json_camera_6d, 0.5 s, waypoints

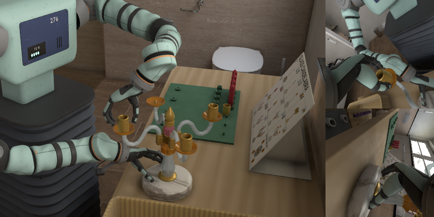R -19 191 1285, 73 68 1, 45 -49 75, 80, tips 2 -6 103, 13 89 104, 3 85 105. L -106 30 1134, 0 87 49, 99 -6 10, 44, tips 13 -11 105, 20 -67 105, 6 -67 106. Base. Camera 818, 2 -88 -48
{"right": {"position": [-0.019, 0.191, 1.285], "rotation": [-0.517, 0.545, 0.660, 0.447, -0.485, 0.751], "gripper": 0.080, "thumb": [0.002, -0.006, 0.103], "index": [0.013, 0.089, 0.104], "middle": [0.003, 0.085, 0.105]}, "left": {"position": [-0.106, 0.030, 1.134], "rotation": [-0.118, -0.485, 0.867, 0.993, -0.060, 0.101], "gripper": 0.044, "thumb": [0.013, -0.011, 0.105], "index": [0.020, -0.067, 0.105], "middle": [0.006, -0.067, 0.106]}, "base": [0.000, 0.000, 0.000]}

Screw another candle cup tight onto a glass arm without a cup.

{"right": {"position": [-0.019, 0.197, 1.287], "rotation": [-0.526, 0.540, 0.657, 0.450, -0.479, 0.754], "gripper": 0.078, "thumb": [0.013, -0.006, 0.105], "index": [0.018, 0.085, 0.105], "middle": [0.003, 0.084, 0.105]}, "left": {"position": [-0.104, 0.031, 1.134], "rotation": [-0.898, -0.211, 0.385, 0.439, -0.440, 0.783], "gripper": 0.044, "thumb": [0.013, -0.010, 0.104], "index": [0.020, -0.067, 0.105], "middle": [0.005, -0.067, 0.105]}, "base": [0.000, 0.000, 0.000]}
